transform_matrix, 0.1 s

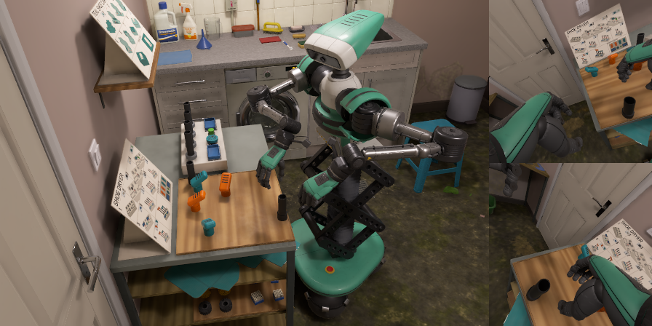R 393 210 167, -1 3 -100, 92 40 0, 47, tips 15 16 125, 21 78 125, 4 78 125, -12 79 122, -28 81 109. L 336 421 231, 1 -20 -98, -100 -3 0, 29, tips 15 -16 125, 15 -77 126, 7 -44 74, -10 -41 66, -21 -39 59. Base. Camera 766 1347 1118, -18 -79 -58, -96 27 -6
right matrix: -0.399 0.917 -0.014 0.393 0.916 0.399 0.035 0.210 0.038 0.001 -0.999 0.167; gripper: 0.047; thumb: 0.015 0.016 0.125; index: 0.021 0.078 0.125; middle: 0.004 0.078 0.125; ring: -0.012 0.079 0.122; little: -0.028 0.081 0.109
left matrix: 0.026 -1.000 0.006 0.336 -0.979 -0.027 -0.204 0.421 0.204 -0.001 -0.979 0.231; gripper: 0.029; thumb: 0.015 -0.016 0.125; index: 0.015 -0.077 0.126; middle: 0.007 -0.044 0.074; ring: -0.010 -0.041 0.066; little: -0.021 -0.039 0.059
base: 0.000 0.000 0.000

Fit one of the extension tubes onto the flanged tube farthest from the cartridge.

right matrix: -0.508 0.861 -0.001 0.381 0.861 0.508 0.013 0.241 0.012 0.005 -1.000 0.151; thumb: 0.015 0.015 0.125; ring: -0.012 0.078 0.122; little: -0.027 0.081 0.109
left matrix: 0.026 -1.000 0.006 0.336 -0.978 -0.027 -0.205 0.422 0.205 -0.001 -0.979 0.231; little: -0.022 -0.039 0.059
base: 0.000 0.000 -0.001
